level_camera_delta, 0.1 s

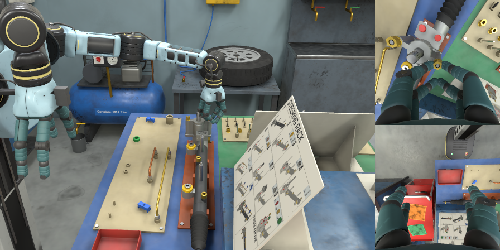R -252 346 549, 0 100 0, 6 0 100, 112, tips 19 -66 131, 19 66 131, -19 66 131, -19 -66 131. L 91 610 1182, 0 100 0, 90 0 43, 10, tips 19 13 130, 19 -13 131, -19 -5 128, -19 6 128. Base. Camera 757, 0 47 88, 100 0 0

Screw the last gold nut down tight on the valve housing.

R500500499 L506499503500456500504t500503500i500497500m500497500r500503500 B500500500
